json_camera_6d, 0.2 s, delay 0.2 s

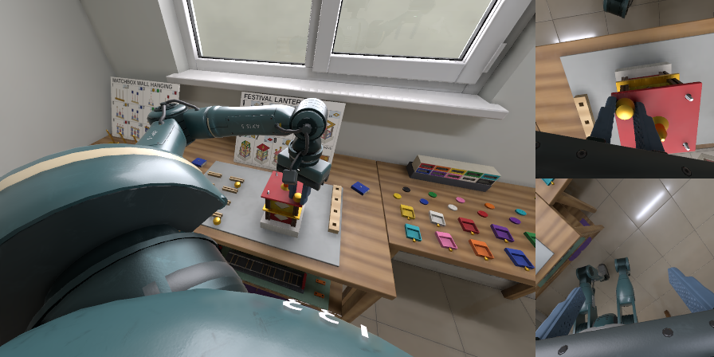R 386 122 84, 0 74 67, 66 50 -56, 110. L 78 46 490, 1 74 67, -77 -42 48, 24. Base. Head 48 42. Camera 529, 0 -74 -67
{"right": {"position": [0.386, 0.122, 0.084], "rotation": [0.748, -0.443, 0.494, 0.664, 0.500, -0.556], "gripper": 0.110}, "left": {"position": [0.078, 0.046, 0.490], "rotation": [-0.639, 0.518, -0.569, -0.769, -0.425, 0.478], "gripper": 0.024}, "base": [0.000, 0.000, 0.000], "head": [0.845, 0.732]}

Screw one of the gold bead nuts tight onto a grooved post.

{"right": {"position": [0.386, 0.122, 0.084], "rotation": [0.748, -0.443, 0.494, 0.664, 0.500, -0.556], "gripper": 0.110}, "left": {"position": [0.078, 0.046, 0.490], "rotation": [-0.639, 0.518, -0.569, -0.769, -0.425, 0.478], "gripper": 0.035}, "base": [0.000, 0.000, 0.000], "head": [0.845, 0.732]}
